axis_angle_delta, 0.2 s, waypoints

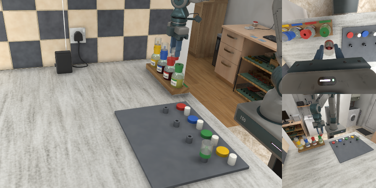R 421 -299 211, 0 0 -100, -1 100 0, 35. Camera 961 712 603, -32 -82 -47, -94 33 6

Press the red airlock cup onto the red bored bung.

position: -1.9 -5.2 0.5; rotation: -0.96 -0.04 -0.29 0.2; gripper: 0.1
